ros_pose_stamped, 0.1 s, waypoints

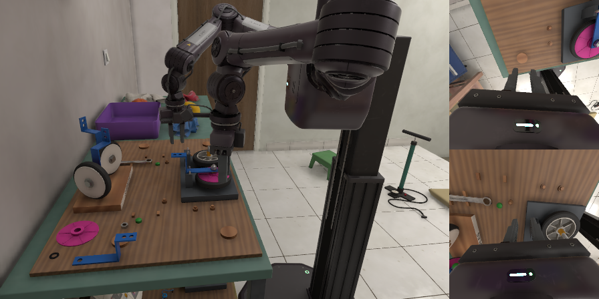R 504 -123 115, -1 0 -100, -95 -31 1, 26. L 335 262 184, 0 0 -100, -18 -98 0, 26. Base. Camera 343 912 531, -1 -92 -40, -100 0 2
right_pose: {position: {x: 0.5043, y: -0.1227, z: 0.1148}, orientation: {x: 0.808, y: -0.589, z: -0.003, w: 0.004}}
right_gripper: {position: 0.0259}
left_pose: {position: {x: 0.3347, y: 0.2620, z: 0.1838}, orientation: {x: -0.996, y: 0.088, z: 0.002, w: 0.001}}
left_gripper: {position: 0.0260}
base: {forward: 0.0000, left: 0.0000, turn_left: 0.000}

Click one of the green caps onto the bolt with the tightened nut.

right_pose: {position: {x: 0.5578, y: -0.1194, z: 0.0961}, orientation: {x: 0.958, y: -0.286, z: 0.002, w: 0.000}}
left_pose: {position: {x: 0.3345, y: 0.2613, z: 0.1840}, orientation: {x: -0.996, y: 0.088, z: 0.002, w: 0.001}}
base: {forward: 0.0001, left: -0.0004, turn_left: 0.000}
